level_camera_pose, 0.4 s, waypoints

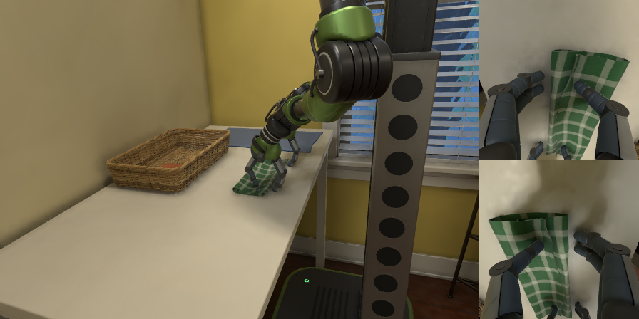R 123 422 1094, -5 100 2, 93 5 -36, 46, tips 0 -32 145, 12 30 146, -12 31 146. L 51 422 906, -4 100 2, -93 -5 35, 46, tips 0 32 145, 12 -30 146, -12 -31 146. Base. Camera 1220, -2 35 94, 100 7 0
R531605524495600502593505464046t500500500i500500500m500500500 L513606476496600502407495535046t500500500i500500500m500500500 B500500500

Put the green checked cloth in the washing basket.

R531606524496600502593504464037t500505500i500496500m500496500 L513606477497600502407496535036t500495500i500505500m500505500
